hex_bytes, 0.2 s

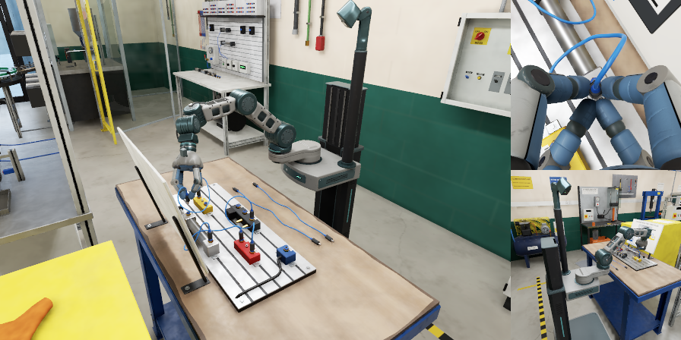R -244 584 1009, 3 80 -60, -74 42 53, 9, tips 0 -19 156, 18 0 156, 0 9 151, -9 0 151. Base. Camera 706, 0 43 90, 100 1 0

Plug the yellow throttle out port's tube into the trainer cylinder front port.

82C7DC8AE82C8467F0FFF800800800806806816800800800800800800800800800
